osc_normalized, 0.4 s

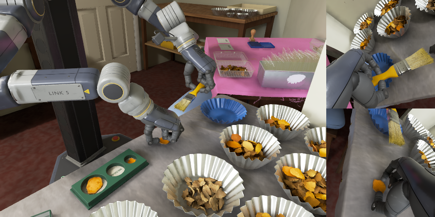R 503 -140 -2, 0 0 -100, 63 78 0, 13, tips 17 27 106, 18 67 108, 6 45 65, -10 42 58, -21 42 52. L 518 31 87, 0 0 -100, -100 4 0, 4, tips 18 -33 107, 18 -58 108, 6 -45 62, -10 -43 56, -22 -42 51. Base. Camera 787 -550 405, -49 71 -51, 83 56 -2

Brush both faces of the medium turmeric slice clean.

[0.000, 0.001, 0.068, 0.015, 0.013, -0.007, 1.00, 0.001, 0.006, 0.000, -0.004, -0.006, -0.004, 0.000, 0.000, -0.006, -0.002, 0.007, -0.006, 0.000, 0.000, 0.000, 0.000, 0.000, 0.000, 0.000, 0.000, 0.000, 1.00, 0.000, 0.000, 0.000, 0.000, 0.000, 0.000, 0.000, 0.000, 0.000, 0.000, 0.000, 0.000, 0.000, 0.000, 0.000, 0.000, 0.000, 0.000]
